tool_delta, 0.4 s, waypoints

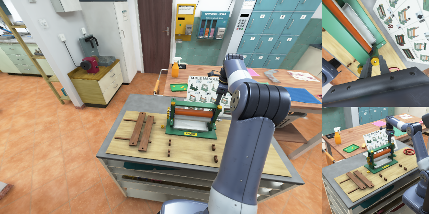R 326 436 551, 0 100 -1, 48 1 88, 22. Base. Camera 662, 0 66 75, 100 0 0

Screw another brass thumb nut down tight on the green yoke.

R500500500500500601494 B500500500
